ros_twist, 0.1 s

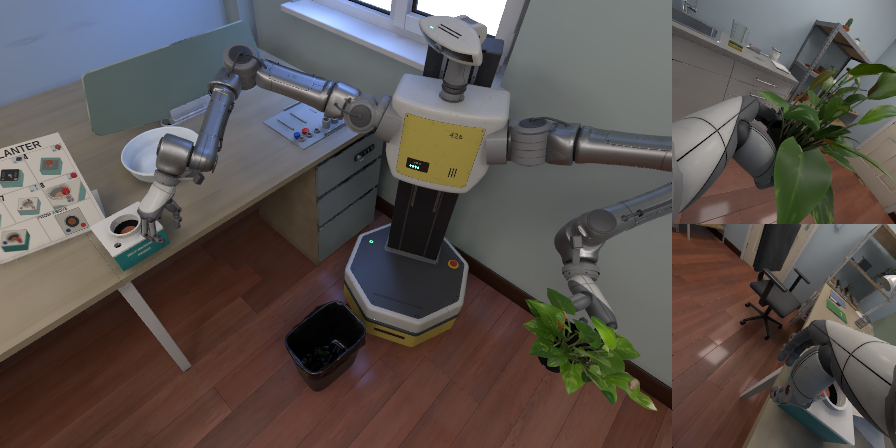R 561 -652 864, 0 0 -100, 95 -32 0, 43, tips 14 21 134, 26 80 136, 7 81 135, -11 43 71. L 619 334 982, 78 -45 -43, -50 -87 0, 71, tips 12 -8 134, 25 -100 137, 8 -92 135, -11 -47 60. Base. Camera 1055 13 1681, -62 -21 -75, -33 94 1

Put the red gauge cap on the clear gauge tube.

right_twist: {linear: {x: 0.000, y: 0.000, z: 0.000}, angular: {x: 0.00, y: 0.00, z: 0.00}}
right_gripper: {position: 0.043}
right_thumb: {thumb_x: 0.000, thumb_y: 0.000, thumb_z: 0.000}
right_index: {index_x: 0.000, index_y: 0.000, index_z: 0.000}
right_middle: {middle_x: 0.000, middle_y: 0.000, middle_z: 0.000}
right_ring: {ring_x: 0.000, ring_y: 0.000, ring_z: 0.000}
left_twist: {linear: {x: 0.000, y: 0.000, z: 0.000}, angular: {x: 0.00, y: 0.00, z: 0.00}}
left_gripper: {position: 0.056}
left_thumb: {thumb_x: 0.000, thumb_y: 0.000, thumb_z: -0.009}
left_index: {index_x: 0.000, index_y: 0.000, index_z: 0.000}
left_middle: {middle_x: 0.000, middle_y: 0.000, middle_z: 0.000}
left_ring: {ring_x: 0.000, ring_y: 0.000, ring_z: 0.000}
cmd_vel: {linear: {x: 0.004, y: 0.051}, angular: {z: -0.17}}
